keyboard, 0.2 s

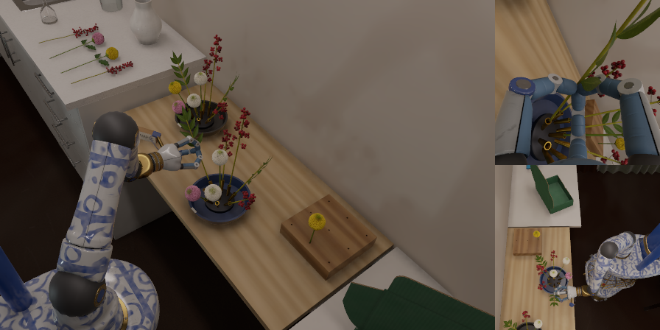R -98 964 997, 77 22 60, 59 -60 -54, 1, tips 0 -10 133, 7 5 133, -6 5 133. Base. Camera 1911, 4 72 70, 100 -6 0

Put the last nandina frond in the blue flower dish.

> d3 f3 s1 x1
